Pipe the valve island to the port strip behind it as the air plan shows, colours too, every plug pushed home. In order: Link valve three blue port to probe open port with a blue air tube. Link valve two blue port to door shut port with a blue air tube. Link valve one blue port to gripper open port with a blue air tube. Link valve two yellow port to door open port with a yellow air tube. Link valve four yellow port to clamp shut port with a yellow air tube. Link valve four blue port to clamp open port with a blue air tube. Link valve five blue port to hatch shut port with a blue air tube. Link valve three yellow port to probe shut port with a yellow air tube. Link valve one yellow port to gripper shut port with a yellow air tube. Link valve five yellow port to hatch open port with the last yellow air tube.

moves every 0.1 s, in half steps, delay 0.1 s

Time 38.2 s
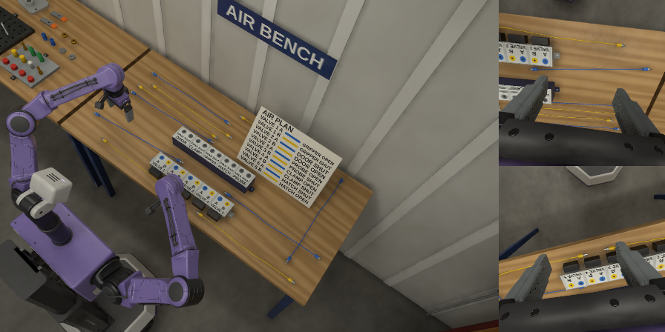C561 R467858393500600500424500565094e486812311 L410834487500600500424500565094e338800449

hold
R500496500 L500496500
R500486500e500486500 L500486500e500486500
R500472500e500472500 L500472500e500472500
R500456500e500456500 L500456500e500456500
R498442499e498446499 L498442499e503448499
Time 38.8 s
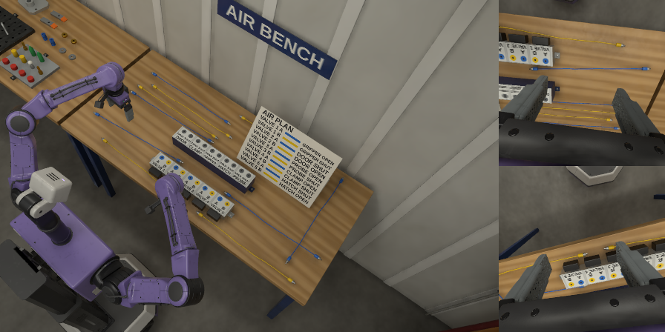C561 R468856393500600500424500565094e486811311 L410832487500600500424500565094e338798449

R498436499e496442499 L498436499e503444497
R500438500e498442499 L500438500e503444497
R500444500e500444500 L500442500e501444498
R500442500e500444500 L500442500e501444498
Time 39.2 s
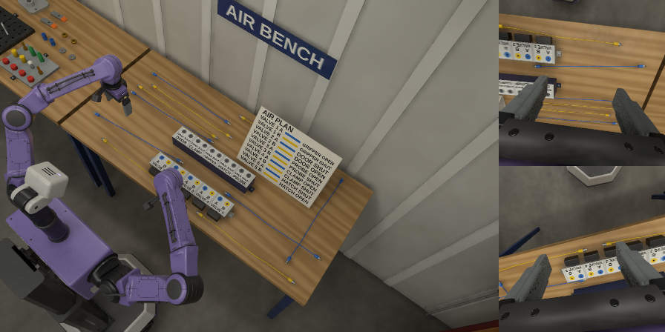C561 R467846392500600500424500565094e485802311 L409823487500600500424500565094e338789448

R500446500e500446500 L500446500e500446500
R500446500e500446500 L500446500e500446500
R500448500e500446500 L500448500e499446502
R500444500e500444500 L500446500e500444500
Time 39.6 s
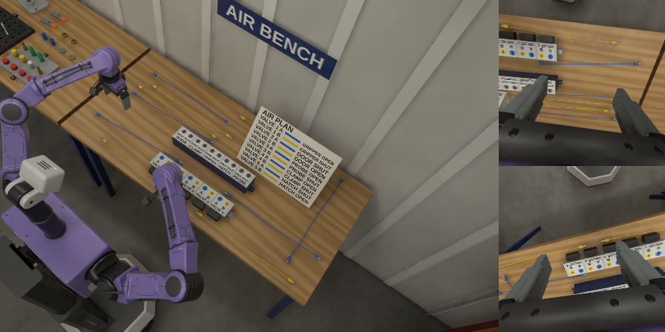C561 R467836393500600500424500565094e485790311 L409812487500600500424500565094e339778448

R500444500e500444500 L500444500e500444500
R500444500e500444500 L500444500e500444500
R500444500e500444500 L500444500e500444500
R500448500e502446501 L500448500e497446501
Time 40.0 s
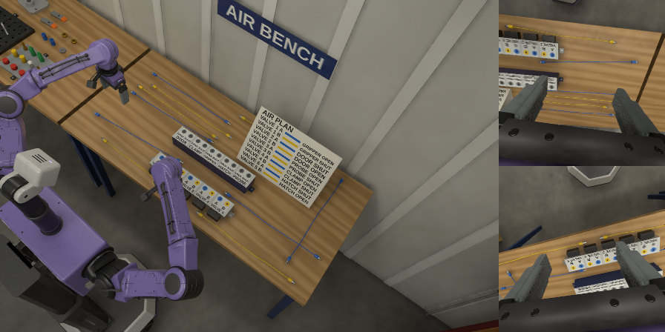C561 R467826393500600500424500565094e485781311 L410803487500600500424500565094e339769448

R500456500e504450500 L500456500e494448504
R500472500e504464500 L500470500e494462504
hold
hold
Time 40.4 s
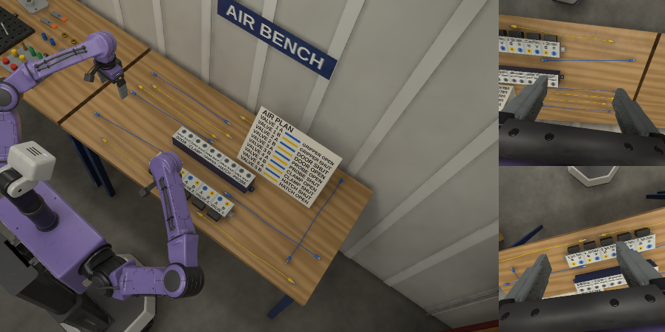C561 R467820393500600500424500565094e486774311 L410796487500600500424500565094e338762449

L500498500
hold
hold
hold
B508500507
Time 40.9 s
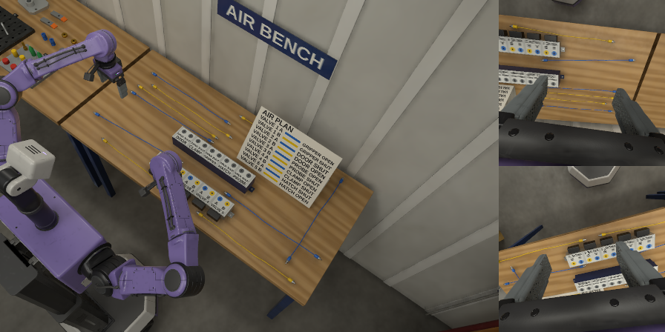C561 R468820393500600500424500565094e486774311 L410796487500600500424500565094e338762449

B522500519
R502500505 L502502505 B538501533
L507508516 B550502543
B556502548
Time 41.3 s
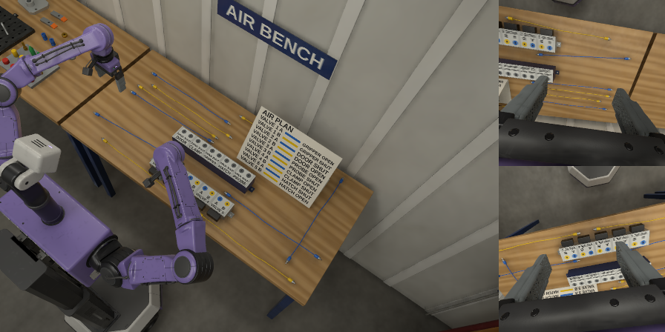C561 R470819405500600501420500560094e493774323 L407795496500600501420500560094e338762453

R502502512 B556502546
B549502541
B537501532
B520501517
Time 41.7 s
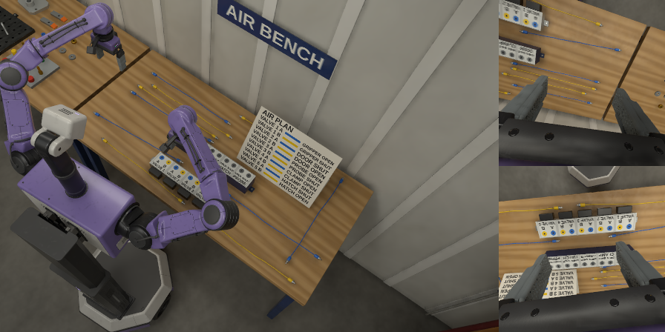C561 R477820438500600500413500549094e508774357 L401797520500600500413500549094e338762466

B507500509
R499496487 L499494487 B503500516
B507501533
R499500502 L497500503 B511501550
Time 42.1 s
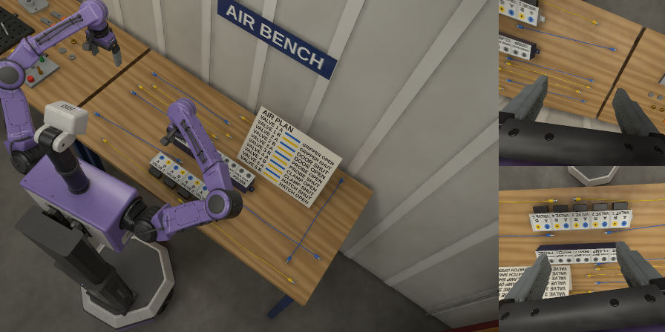C561 R474819444500600501410499544094e512774372 L394795521500600501410500544094e334762468

B514501561
R497502514 B516501568
B517501572
B517501570
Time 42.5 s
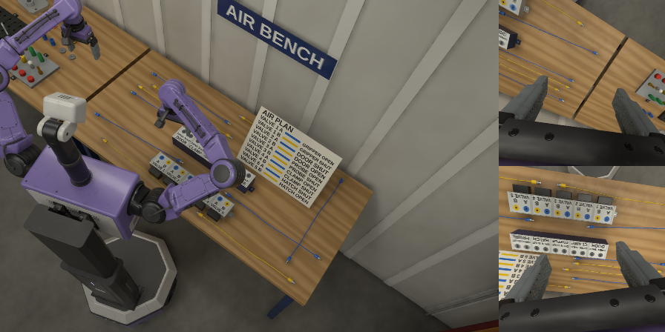C561 R464820465500600500404500529094e514774393 L373797528500600500404500529094e325762463

R499498493 L499496491 B515501563
B512501552
B509501538
R503500499 L503500499 B505500521
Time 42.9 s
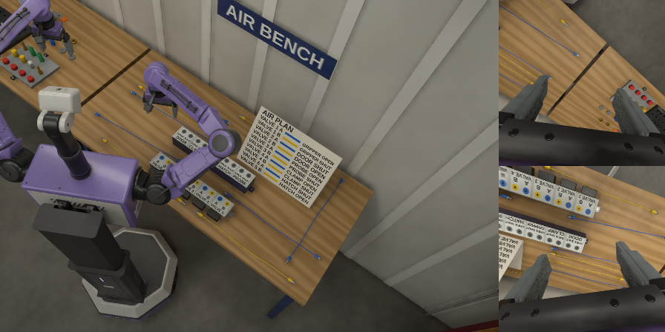C561 R450819481500600500401500512094e512774421 L349796527500600500401500512094e312762455

L505498498
R505498493
R505498493 L506496496
hold
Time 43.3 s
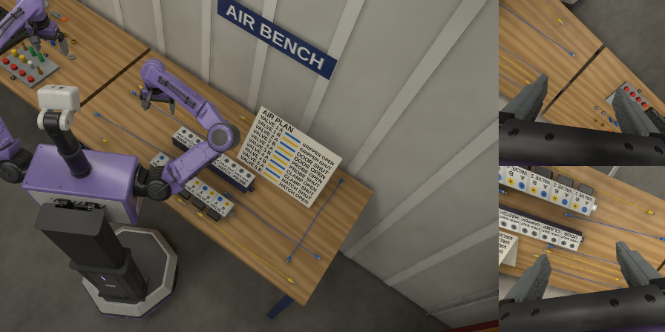C561 R449819482500600500400500510094e511774426 L347796526500600500400500510094e310762454

hold
hold
hold
hold
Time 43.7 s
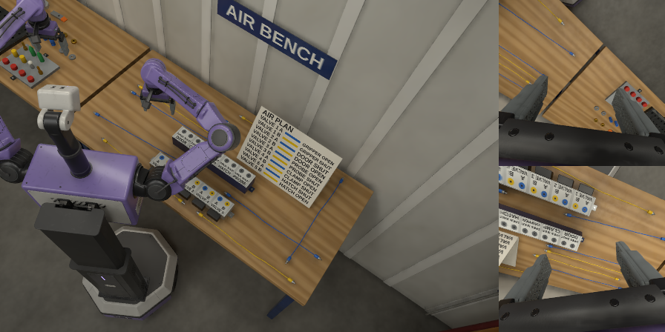C561 R449819482500600500400500510094e511774426 L347796527500600500400500510094e311762454

hold
R501506498493492497460 L502514501497514507460
R501512498486482492460 L503532503492526514460
R503520497479474487460 L505556504489538522460
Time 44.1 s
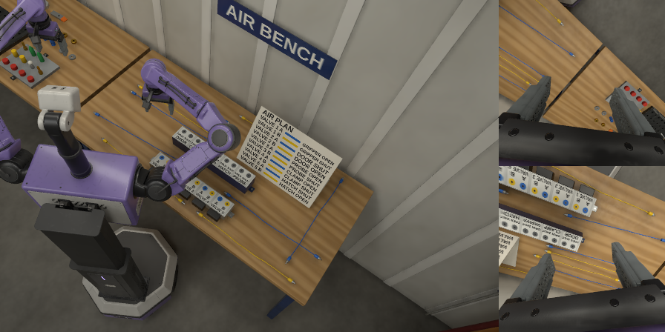C561 R449820482501600498400501508067e511774426 L347797526498600499401498513071e311762454

R504526500477470487476 L508570507488542525474
R505532498475470486500 L512582507488542525500
R504534495475470486500 L512586507488542525500e515528538
R506534496475470486500 L512590507486542525500
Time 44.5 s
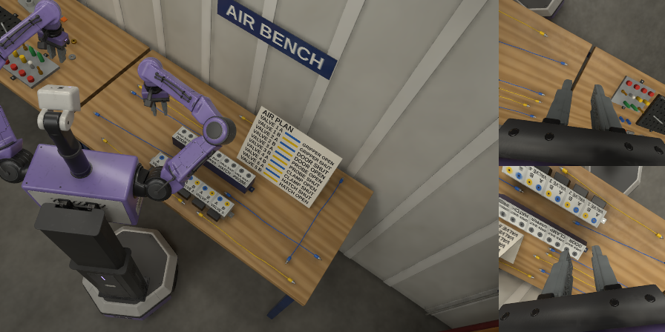C561 R450824482509599486401508491030e507773431 L348808528484599495408487536030e314764459

R503534497477472487500 L510590506486544525500
R504532500477472487500 L510590508489544523500
R504532500478474489500e476506538 L510586508489542523500
R505532498478474489500e479508537 L510584508489542523500
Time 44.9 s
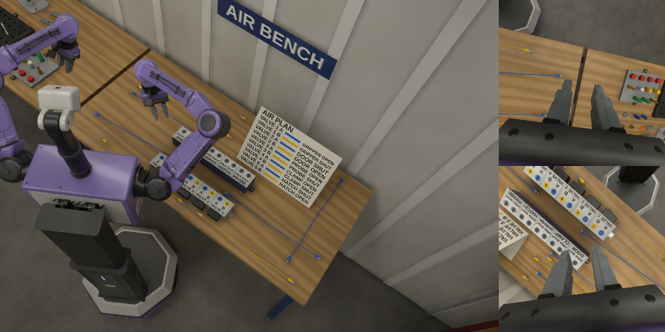C561 R450830481520595476405513473030e502772437 L350823529469595493422478558030e317769465

R505532498480476490500e479510537 L510582508489542523500
R504532500481476488500 L510580508489544523500
R506532500481476488500 L508578507489544523500e518542535
R504532500481476488500 L507578509489542523500e518544535
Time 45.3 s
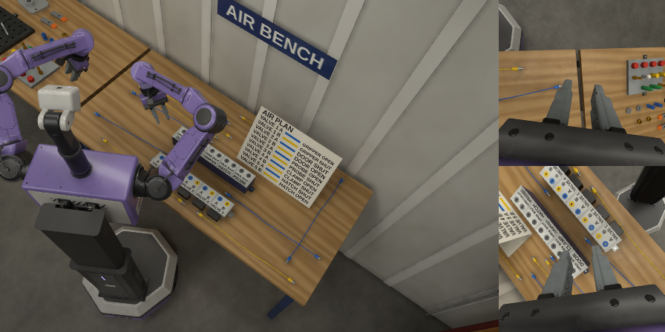C561 R451835481530590468410515458030e498773443 L352837530455589496442474577030e320774471

R504530500480478490500 L507578509489542523500
R506530502480478490500 L509578510489542523500
R506532502480478490500 L509578510489544523500
R507534503480476490500 L509578510489544523500e523548529
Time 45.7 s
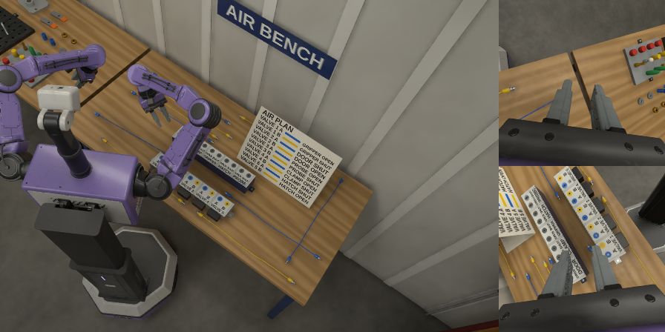C561 R452840481540584463417515445030e494774448 L353850532443582502466473590030e324781476

R506536500478476489500 L508580512487544523500e521554528
R508538501477474489500 L510582513487544523500e521558528
R507538503477474489500 L512584513487544523500e524560527
R507542505475472488500 L514588514489544523500e525562525
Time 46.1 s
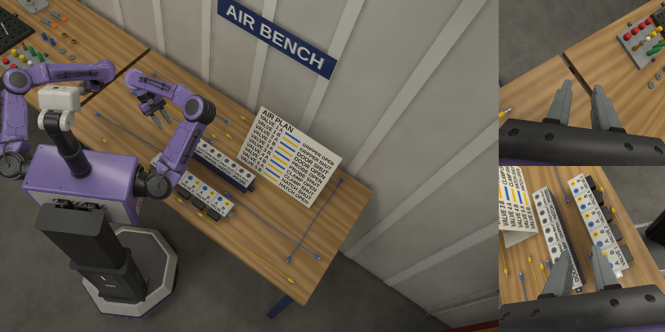C561 R453846482550576459427512433030e489777454 L354863534434574512492478597030e328790481

R507544505475472486500 L514590514489544523500e526562521
R507544503475472486500e454518533 L513590516489544522500e525566519
R507542503477474489500e452512528 L511588515489542522534e522566515
R507540503480476490500e454510523 L509584514489542522500e519564512
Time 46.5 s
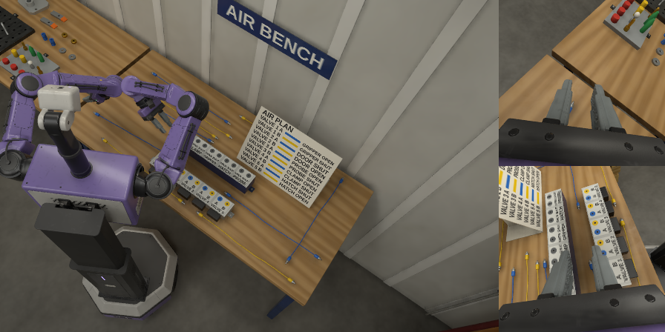C561 R455853482562566458439506421030e483781460 L357878537429566524519486597030e332800485

R505536504484480491500e461512521 L506582511489542523500e518562509
R503534503488486493500e472514517 L505578509489540522500e514558508
R504528501491490496500e480512513 L504574506491534518500
R502524501494494498500 L502564505494524510500
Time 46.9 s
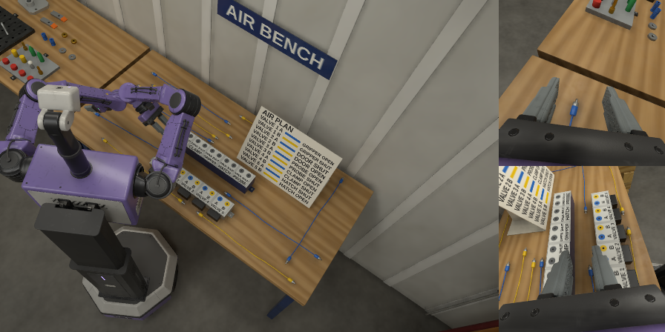C561 R456859483570559459448501414030e476783464 L358891539428559536542496591064e335811487

R500518500 L501552503496514505500
R500512500 L500532500
hold
hold
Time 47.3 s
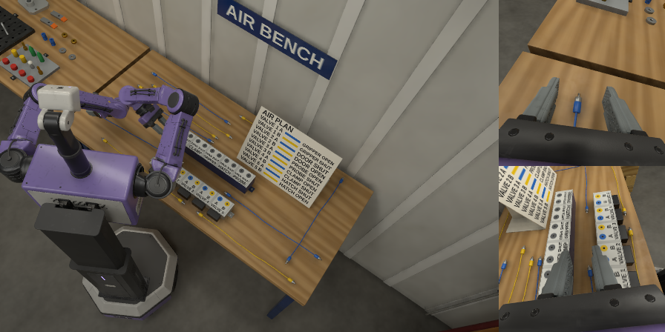C561 R456862483571557459450500413030e474785465 L358900539429558541550500587064e337817487

hold
hold
L502520501500500500466
L503538499
L503552497
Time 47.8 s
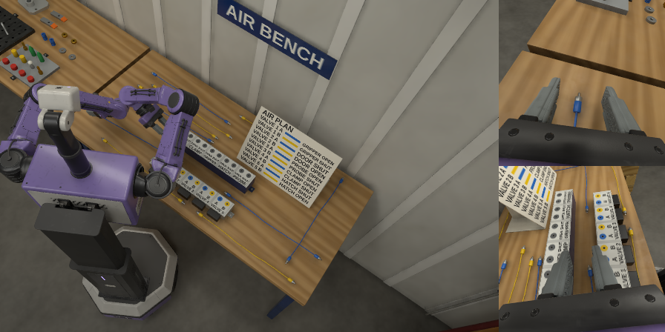C561 R456862483571557459450500413030e474785465 L358900539429558541550500587046e337817487

L505550498e514540497
L503544499
L503536499
L500524500
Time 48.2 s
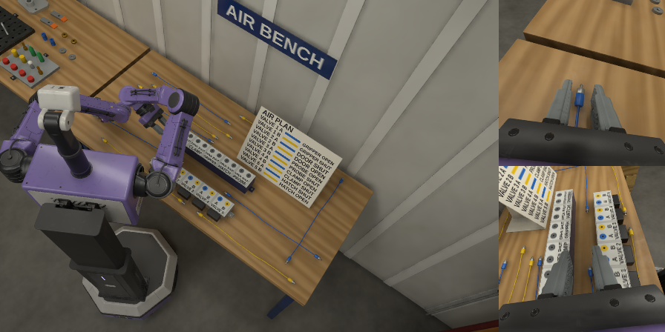C561 R456862483571557459450500413030e474784465 L359909539429558540549500587030e340825487

hold
L500504500
L500500500500502500470
hold
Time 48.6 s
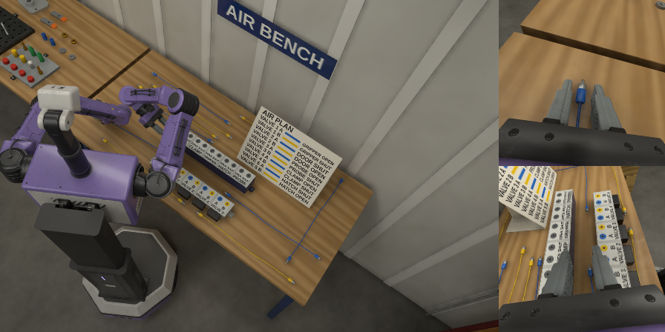C561 R456862483571557459450500413030e474784465 L359911539429558541550500587030e341826486

hold
hold
hold
L500490500
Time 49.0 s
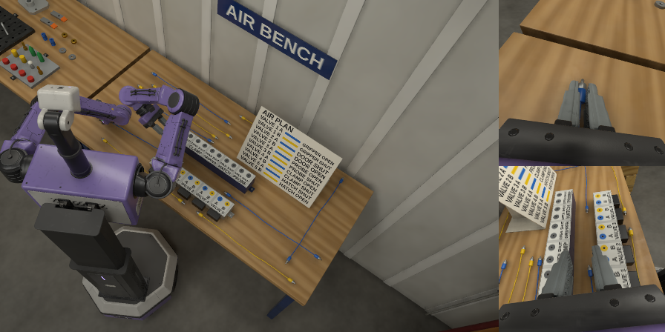C561 R456862483571557459450500413030e474785465 L359911539429558541550500586013e341826486

L500480500
L500470500
L500470500
L500478500
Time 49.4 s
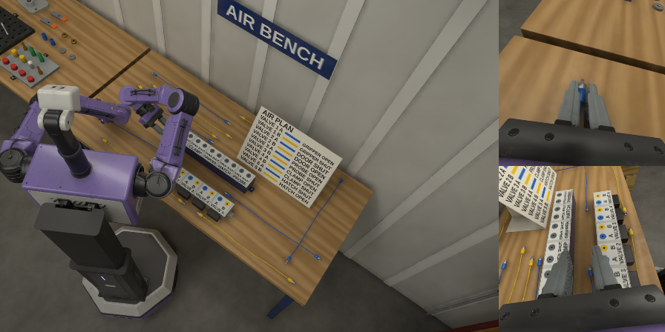C561 R456862483571557459450500413030e474785465 L359909539429558541550500586013e340824487

L500488500
hold
hold
R498502499 L478500513e482506502
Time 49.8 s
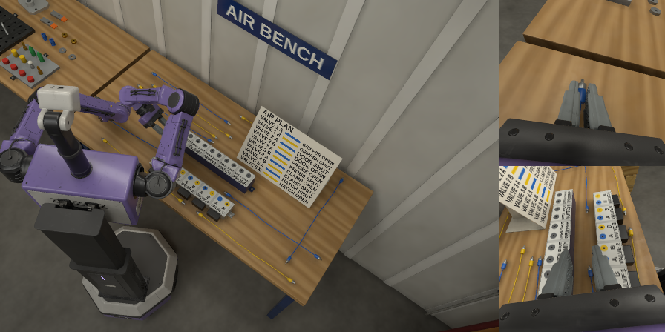C561 R456862483571557459450500413030e474784465 L359906539429558541550500586013e339822487

R495508502 L456500523e469506503
R485524511 L433500538e456502502
R470544522 L422500544e452498500
R453570533 L414498550e447496498
